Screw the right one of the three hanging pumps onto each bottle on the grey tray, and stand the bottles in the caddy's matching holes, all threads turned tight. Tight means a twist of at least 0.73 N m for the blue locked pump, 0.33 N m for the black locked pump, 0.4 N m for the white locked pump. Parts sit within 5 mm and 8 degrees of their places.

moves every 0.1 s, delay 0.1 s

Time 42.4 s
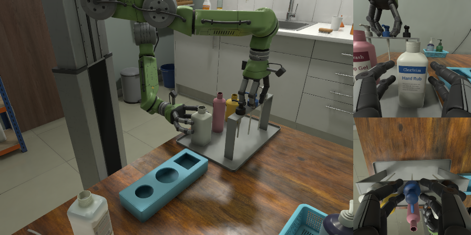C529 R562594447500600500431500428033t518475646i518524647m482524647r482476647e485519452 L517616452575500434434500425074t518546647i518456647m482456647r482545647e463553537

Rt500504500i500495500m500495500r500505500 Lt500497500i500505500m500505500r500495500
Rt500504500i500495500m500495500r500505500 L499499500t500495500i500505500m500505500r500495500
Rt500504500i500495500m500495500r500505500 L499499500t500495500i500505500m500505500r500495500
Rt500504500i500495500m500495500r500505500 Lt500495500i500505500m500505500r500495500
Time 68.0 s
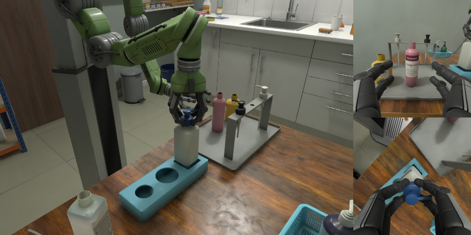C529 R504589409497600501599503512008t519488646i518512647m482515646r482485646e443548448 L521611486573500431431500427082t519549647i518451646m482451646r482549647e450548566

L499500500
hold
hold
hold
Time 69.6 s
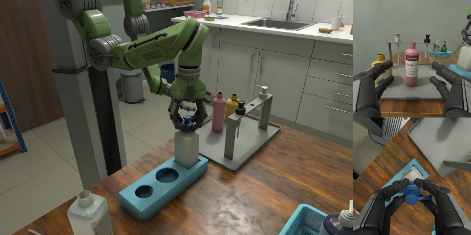C529 R504594410497600501599503511008t519488646i518512647m482515646r482485646e442550449 L521611486573500432432500427082t519549647i518451646m482451646r482549647e450549566

R499504500
R499504500
R500504500
R500504501
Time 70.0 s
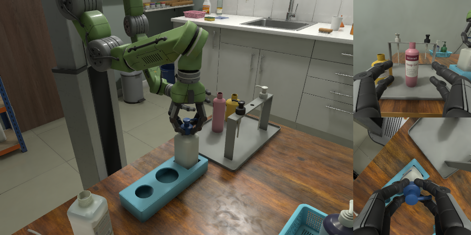C529 R504596410497600501599503511008t519488646i518512647m482515646r482485646e442551449 L521611486573500432432500427082t519549647i518451646m482451646r482549647e450549566

R499505501
R499505501
R499504500
R499504500
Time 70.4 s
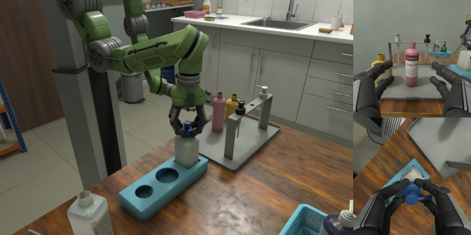C529 R504599410497600501599503511008t519488646i518512647m482515646r482485646e442551449 L521611486573500432432500427082t519549647i518451646m482451646r482549647e450549566

R499504501
R499502501
hold
hold
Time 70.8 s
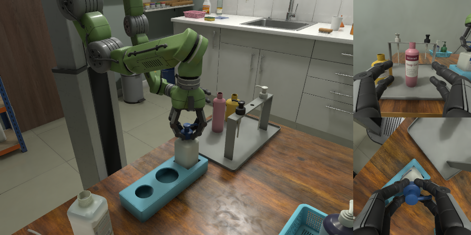C529 R504601410497600501599503511008t519488646i518512647m482515646r482485646e441552450 L521611486573500432432500427082t519549647i518451646m482451646r482549647e450549566

hold
hold
R500500500t499507497i500486494m500488495r500512495
R500500500500499500500t499500499i500496497m500496498r500504498
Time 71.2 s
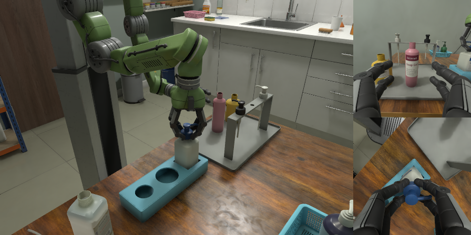C529 R504601410497600501599503511008t519488646i518512647m482515646r482485646e441552450 L521611486573500432432500427082t519549647i518451646m482451646r482549647e450549566

Rt499489500i500509499m500507500r500492500
Rt499485501i500516500m500513501r500488501
Rt499486501i500517501m500514501r500487501
Rt500493501i500511501m500509501r500490501
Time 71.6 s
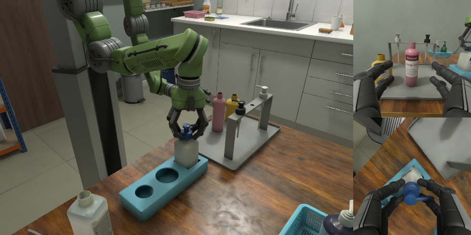C529 R504601410497600501599503512030t518476646i518522646m482523646r482477646e442552449 L521611486573500432432500427082t519549647i518451646m482451646r482549647e450549566

R499499501t500498500i500504500m500503500r500496500
R499490500r500499500
R499478500i500499500r500501500
R500465501500496500500
